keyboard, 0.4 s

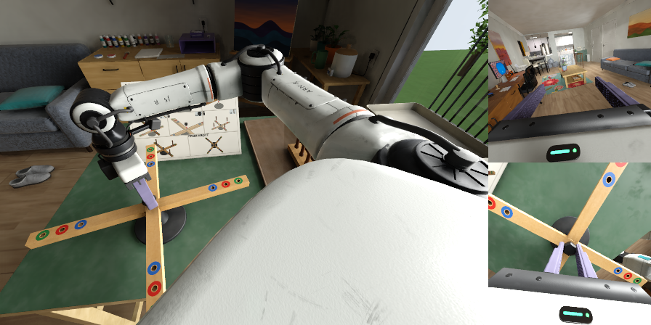R -252 424 298, 0 100 0, 66 0 -75, 30. L -321 151 -660, -98 7 17, 17 0 99, 128. Base. Head -55 44. Camera 540, 0 69 72, 100 0 0

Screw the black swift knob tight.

R> z14
